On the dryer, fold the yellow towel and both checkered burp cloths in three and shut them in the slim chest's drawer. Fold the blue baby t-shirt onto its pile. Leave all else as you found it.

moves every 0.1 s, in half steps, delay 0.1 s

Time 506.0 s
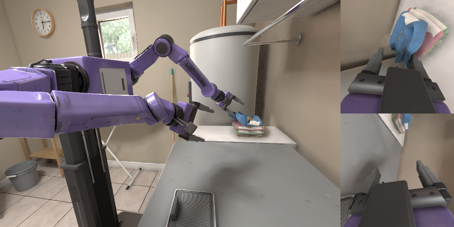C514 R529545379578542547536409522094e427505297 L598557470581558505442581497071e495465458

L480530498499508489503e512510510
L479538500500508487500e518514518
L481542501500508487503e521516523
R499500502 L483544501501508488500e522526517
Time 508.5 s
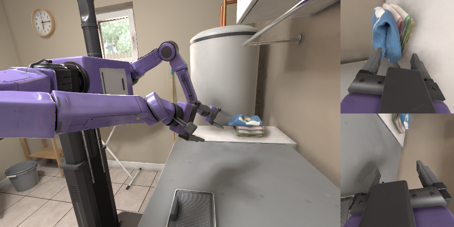C514 R529545379578542547536409522094e427505297 L581573471586551499449586501074e500469464

L498432508502500523500
L500434508500500527497
L508438509500500529500
L517444507499500533496
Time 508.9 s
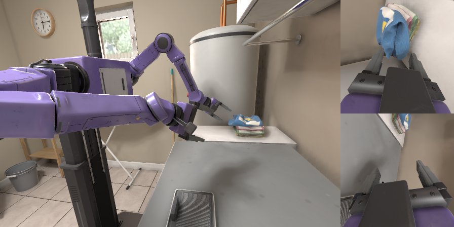C514 R529545379578542547536409522094e427505297 L581563472579562499438579502066e495458469

L531450507501500534500
L540456505500500535500
L544464505501500532500
L540472505501500525500
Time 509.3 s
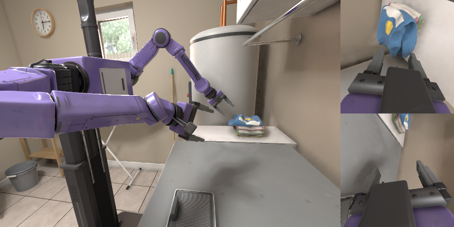C514 R529545379578542547536409522094e427505297 L587556473566575499425566501062e493453475

L526482503
L513490504500500508497
L504496501499500502497
L502498501
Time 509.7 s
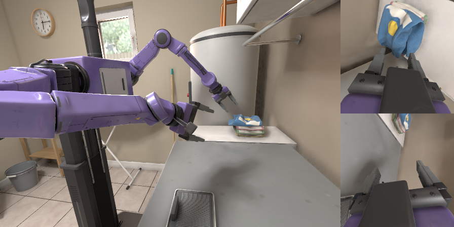C514 R529545379578542547536409522094e427505297 L590554474562579499421562501059e494454477

L500500500500500500500
L500500500
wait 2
L501502504500502494500
L501506511500502487500
L503514518500504479500
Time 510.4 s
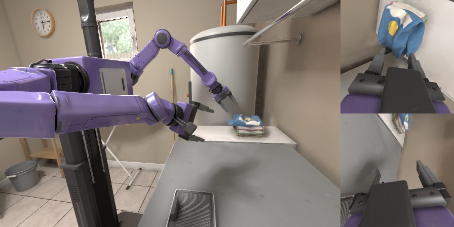C514 R529545379578542547536409522094e427505297 L590554474563578499422563502059e494454478

L505520524498504470500
L507524525499504466500
L508528521499504462500
L512534516499504466500
